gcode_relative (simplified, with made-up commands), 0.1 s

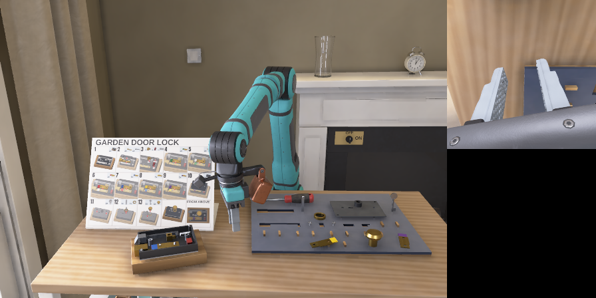R 772 -195 107, -1 6 -100, -97 -26 -1, 34. Camera 1788 -126 681, -94 -9 -33, -8 100 -3

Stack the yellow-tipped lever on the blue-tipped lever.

G91 G1 X-5.0 Y27.3 Z0.1 A0.7 B0.1 C-0.4 S34.0
